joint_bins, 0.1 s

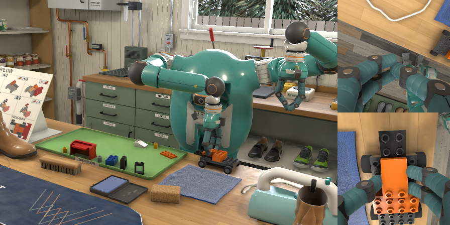R joints 99 30 -77 87 94 -86 -82, 443 27 56, -2 1 -100, -94 35 2, 26, tips 0 -21 145, 12 22 146, -12 22 146. L joints 101 67 -61 84 -78 110 -47, 493 272 254, 0 1 -100, 0 -100 -1, 0, tips 0 4 145, 12 -4 146, -12 -4 146. Torso joints 478. Base. Camera 1728 71 541, -95 -15 -26, -17 99 4

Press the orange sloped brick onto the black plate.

128 128 128 128 128 128 128 57 128 127 128 128 129 128 128 129 128 128 128 128 128 128 128 128 0 128 128 128 128 128 128 128 128 128 128 128 128 128
